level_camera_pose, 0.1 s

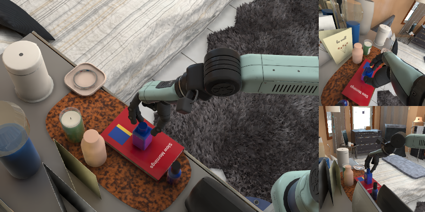R 15 809 413, -19 93 -32, -87 0 50, 33, tips 22 21 125, 21 75 125, 4 64 125, -10 40 65, -21 39 60. Camera 931, 5 87 50, 100 -6 0
R504702353481593468413500550033t500500500i500500500m500500500r500500500l500500500

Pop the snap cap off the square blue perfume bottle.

R504703353481593468413500550033r500500499
